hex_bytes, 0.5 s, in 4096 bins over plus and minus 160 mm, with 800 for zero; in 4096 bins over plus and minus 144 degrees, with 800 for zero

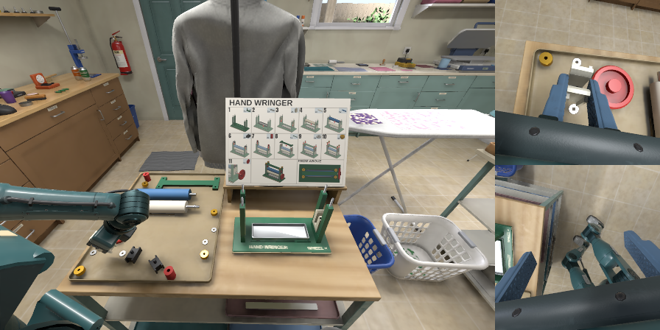R 391 223 90, 0 100 0, 42 0 -91, 110. L -395 481 313, -70 71 10, 14 0 99, 24. Base. Head 21 36. Camera 578, 0 59 80, 100 0 0

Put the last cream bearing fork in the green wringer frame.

800800800800800800000645A211986F37FE90CFC2800800800800800
